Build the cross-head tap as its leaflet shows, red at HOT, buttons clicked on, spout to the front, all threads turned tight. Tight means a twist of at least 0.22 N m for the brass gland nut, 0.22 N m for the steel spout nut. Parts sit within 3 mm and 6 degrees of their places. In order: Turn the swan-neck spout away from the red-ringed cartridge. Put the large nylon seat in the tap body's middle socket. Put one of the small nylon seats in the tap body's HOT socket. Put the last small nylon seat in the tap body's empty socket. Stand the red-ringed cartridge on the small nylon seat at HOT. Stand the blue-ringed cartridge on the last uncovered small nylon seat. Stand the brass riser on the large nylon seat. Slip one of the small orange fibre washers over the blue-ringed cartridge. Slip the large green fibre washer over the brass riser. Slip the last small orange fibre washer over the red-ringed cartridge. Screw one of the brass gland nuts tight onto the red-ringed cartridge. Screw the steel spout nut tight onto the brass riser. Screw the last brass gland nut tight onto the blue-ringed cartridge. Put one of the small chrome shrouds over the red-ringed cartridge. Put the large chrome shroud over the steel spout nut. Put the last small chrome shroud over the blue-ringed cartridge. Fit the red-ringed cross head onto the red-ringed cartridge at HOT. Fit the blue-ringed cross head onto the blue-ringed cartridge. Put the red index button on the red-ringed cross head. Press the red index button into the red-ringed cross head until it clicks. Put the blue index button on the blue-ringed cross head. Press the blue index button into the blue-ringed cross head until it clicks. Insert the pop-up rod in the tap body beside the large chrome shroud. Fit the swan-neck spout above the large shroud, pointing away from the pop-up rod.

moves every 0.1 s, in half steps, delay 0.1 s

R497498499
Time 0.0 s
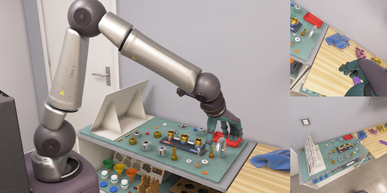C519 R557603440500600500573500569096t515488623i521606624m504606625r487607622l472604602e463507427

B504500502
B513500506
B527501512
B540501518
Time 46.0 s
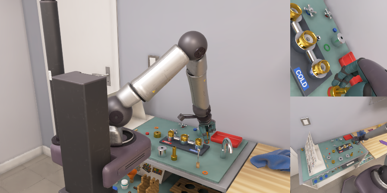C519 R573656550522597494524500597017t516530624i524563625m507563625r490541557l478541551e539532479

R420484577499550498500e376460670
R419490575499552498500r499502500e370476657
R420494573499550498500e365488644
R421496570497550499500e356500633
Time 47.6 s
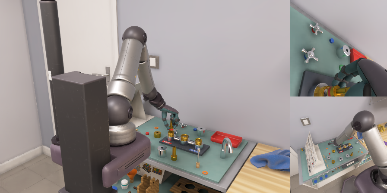C519 R534657586512597478588500548017t516530624i524563625m507563625r490543556l478542551e488532537

hold
hold
hold
R503498496
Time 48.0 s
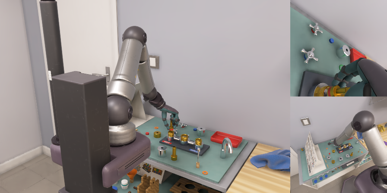C519 R534657586512597478588500548017t516530624i524563625m507563625r490543556l478542551e488532537

Rt503514497m499493498
hold
hold
hold
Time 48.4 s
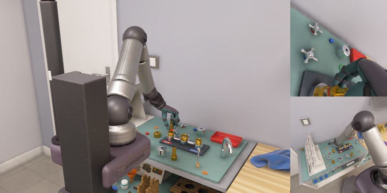C519 R534657586512597478588500548017t517530625i524563625m506562625r490543556l478542551e489532537

R499500494
R498504492
R498512492t500514496
R500520496t500511497i499494498m500496498
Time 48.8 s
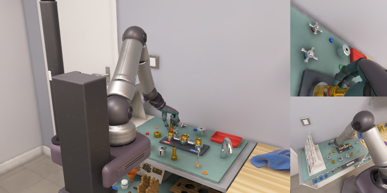C519 R534658586512597478588500548017t517530625i524563625m506562625r490543556l478542551e488532537

R501520497t500504499i500498499m500499499
R501514497t500499500i500501500m500501500
Rt500497500i500503500m500503500
Rt500495500i500505500m500505500
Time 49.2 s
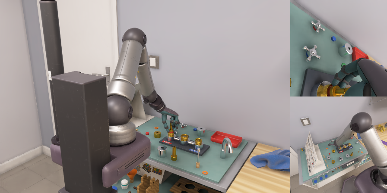C519 R534661586512597478588500548020t517529625i525564625m506564625r490543556l478542551e488534539

Rt499492500i500509500m500508500r500498503l500498504
Rt499494500i499506500r500499503l500499503
Rr500498506l501498505
Rt499500500r500499504l501499503
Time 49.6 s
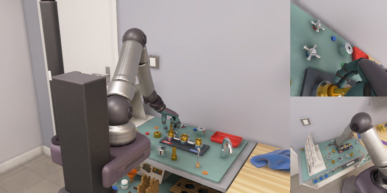C519 R534661585512597478588500548035t516521625i524572625m506572625r490542559l478540554e488534539

R501486497r500500503
R502464499r500500502l500500502
R504432505501500502500t500499499i500501500m500501500r500500502
R511404513503498501500r500500502
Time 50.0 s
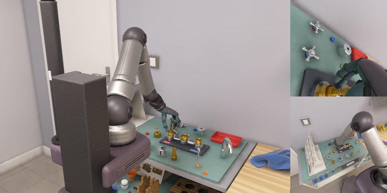C519 R534658586512597478588500548035t515522625i524572625m506572625r490541564l478539557e488533538

R519384526504494503500t500499500r500500502l501500502
R529380541506490504500e520452441
R535380554506488504500r500499501
R540384563507486505500
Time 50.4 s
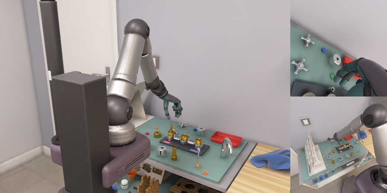C519 R537640591511598481586500551038t515520625i524573625m506573625r490541566l479539559e491524528

R543386566507486505500
R546386567507486505500
R545388565509486505500
R542390564509486505500
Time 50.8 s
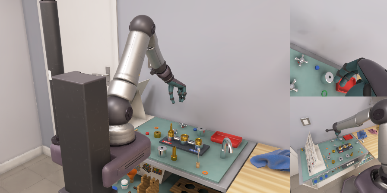C519 R544622602509598485582501557038t515521625i524573625m506573625r490540566l479539559e497520521

R538402555507488505500
R530420543506490504500e522508496
R520446528504492503500e513506500
R510470515
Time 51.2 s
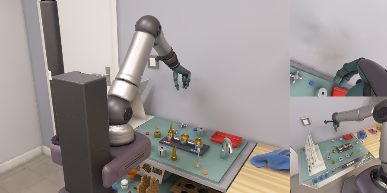C519 R550606612508599489578501563037t515521625i524573625m506573625r490540566l479539559e502521518

hold
R502496499
hold
hold
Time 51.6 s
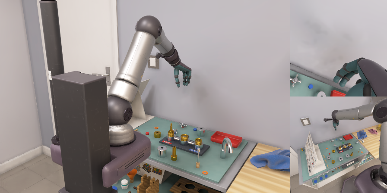C519 R551604613508599490577501564037t515521625i524573625m506573625r490540566l479539559e503521518

B500502500
B500508500
B500517500
B500526500
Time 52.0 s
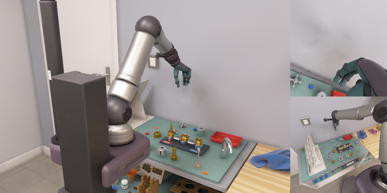C519 R550604614507599490577501564037t515521625i524573625m506573625r490540566l479539559e502521519

B500535500
B500543500
B500550501
B500556501
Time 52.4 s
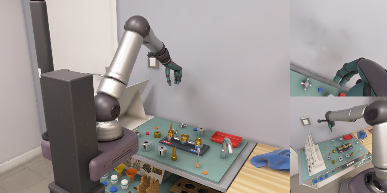C519 R537604623507599490577501564037t515521625i524573625m506573625r490540566l479539559e491521527

B500562500
B500566500
B500570500
B501572501
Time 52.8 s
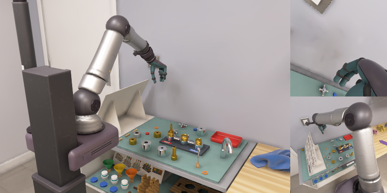C519 R515604638508599490577500564037t515521625i524573625m506573625r490540566l479539559e471521541

B501574500
B500573501
B500572500
B500570500
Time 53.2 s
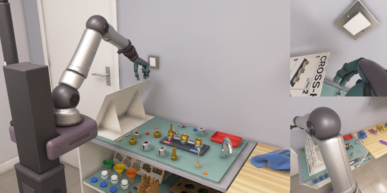C519 R490604656508599490577501564037t515521625i524573625m506573625r490540566l479539559e446521559

B500567500
B500563501
B500557501
B500550500
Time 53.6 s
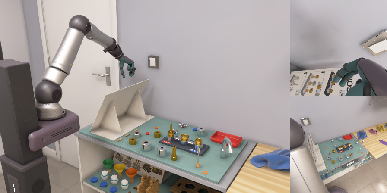C519 R467604672508599490577500564037t515521625i524573625m506573625r490540566l479539559e423521575

B500543500
B501535500
B501527500
B500518500
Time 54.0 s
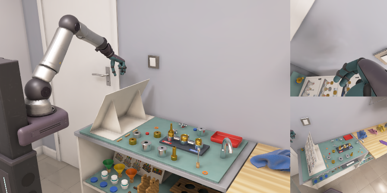C519 R454604682508599490577500564037t515521625i524573625m506573625r490540566l479539559e408521586

B500509500
hold
hold
hold
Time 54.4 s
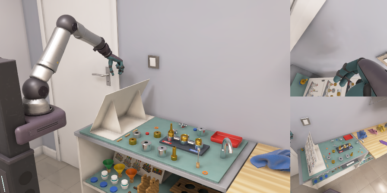C519 R451604684508599490577500564037t515521625i524573625m506573625r490540566l479539559e404521589

hold
hold
hold
hold
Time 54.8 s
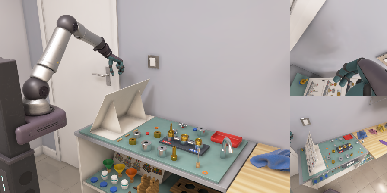C519 R451604684508599490577500564037t515521625i524573625m506573625r490540566l479539559e404521589

R505504502
R512516510
R520548519
R527580527
